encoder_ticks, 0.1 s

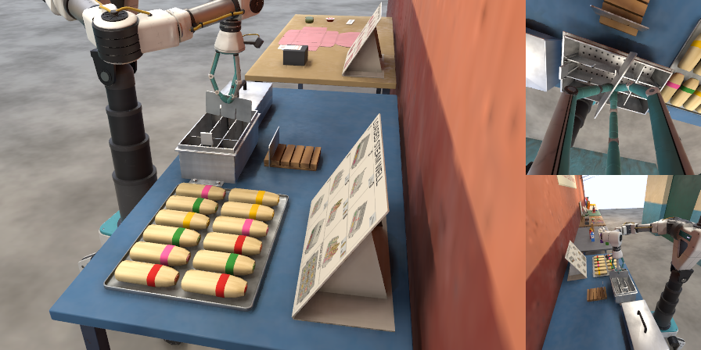R joints 77 36 -77 103 -96 99 -22, 446 -76 197, -8 -1 -100, -6 -100 1, 0, tips 0 -6 199, 4 3 199, -5 3 198. Torso joints 431. Base. Camera 1038 -1284 689, -33 81 -49, 93 37 -1
2919,2460,1171,3215,953,3176,1801,0,0,-6,199,4,3,199,-5,3,198,431,0,0,2048

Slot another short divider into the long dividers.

2912,2480,1166,3252,960,3174,1701,15,0,11,192,-13,-11,190,11,-10,190,431,0,0,2048
